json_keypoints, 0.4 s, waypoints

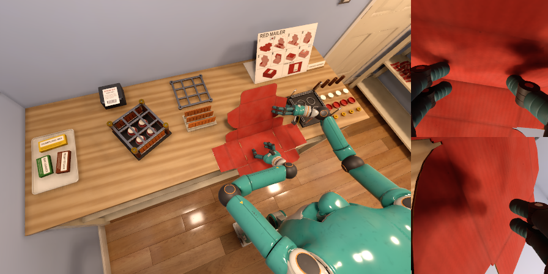R 650 -112 140, 55 81 -22, -58 56 60, 79, tips 0 -56 147, 12 39 147, -12 41 147. L 486 15 22, 74 -2 -67, -7 99 -10, 59, tips 0 38 145, 12 -39 147, -12 -38 147. Base. Camera 274 500 974, 35 -21 -91, -34 -94 8
{"right": {"points": [583.9, -208.7, 165.8, 678.5, -139.4, 110.2, 621.2, -84.4, 169.2], "thumb": [0.0, -56.1, 146.7], "index": [11.5, 39.2, 146.8], "middle": [-11.5, 40.8, 146.9]}, "left": {"points": [397.4, 16.7, 103.1, 483.4, 53.9, 18.5, 488.8, -24.4, 26.3], "thumb": [0.0, 37.6, 145.5], "index": [11.5, -39.1, 147.0], "middle": [-11.5, -37.7, 146.7]}, "base": [0.0, 0.0, 0.000]}

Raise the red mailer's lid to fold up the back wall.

{"right": {"points": [585.0, -208.1, 166.1, 673.5, -133.0, 117.0, 629.2, -90.1, 163.0], "thumb": [0.0, -43.8, 146.2], "index": [11.5, 27.4, 146.1], "middle": [-11.5, 28.8, 146.2]}, "left": {"points": [449.8, 34.6, 148.4, 501.8, 72.3, 39.4, 503.4, -7.5, 41.8], "thumb": [0.0, 38.6, 145.5], "index": [11.5, -38.0, 146.3], "middle": [-11.5, -38.2, 146.9]}, "base": [0.0, 0.2, 0.000]}
